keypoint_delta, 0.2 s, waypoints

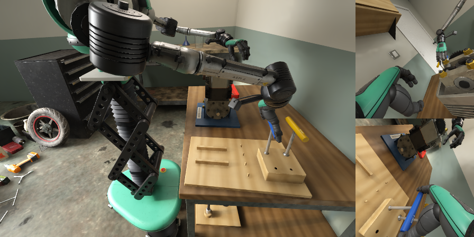R 288 316 447, 40 91 -7, 11 3 99, 96, tips 22 -11 121, 23 117 119, 3 118 124, -15 130 111, -34 116 93. L 304 198 872, 26 81 -53, -31 59 75, 42, tips 15 -18 124, 21 -75 125, 4 -76 125, -9 -41 57, -21 -41 52. Base. Camera 1242, -3 51 86, 100 6 0

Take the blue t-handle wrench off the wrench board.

R500486500500499499500501499t497510502i500500500m501484504r500500499l500499501 L500500500t500500500r500500500l501501500
